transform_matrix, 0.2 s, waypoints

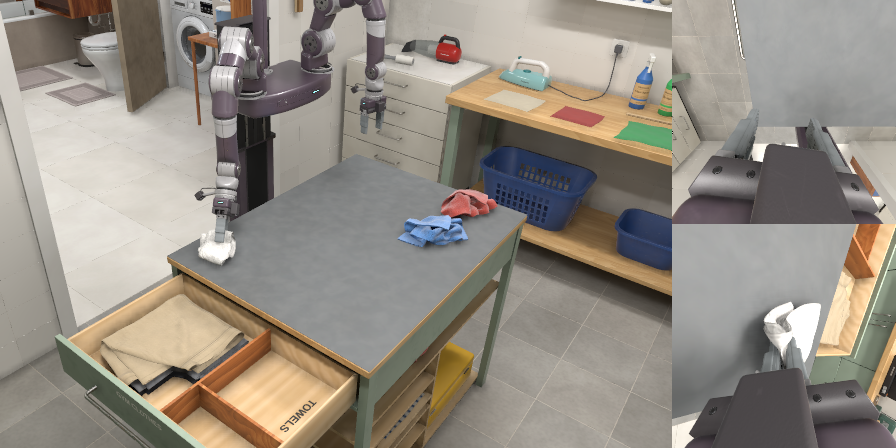R 291 -554 876, 32 -51 -79, 42 -67 61, 11. L 316 211 1023, 1 0 -100, -18 -98 0, 69. Base. Camera 1504 -1593 1911, -51 68 -52, 79 62 4
right matrix: 0.847 0.421 0.325 0.291 0.532 -0.673 -0.514 -0.554 0.002 0.608 -0.794 0.876; gripper: 0.011
left matrix: 0.983 -0.183 0.006 0.316 -0.183 -0.983 0.003 0.211 0.005 -0.004 -1.000 1.023; gripper: 0.069
base: 0.000 0.000 0.000

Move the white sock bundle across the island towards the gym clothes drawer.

right matrix: 0.848 0.418 0.326 0.290 0.531 -0.672 -0.517 -0.552 0.003 0.611 -0.792 0.876; gripper: 0.006
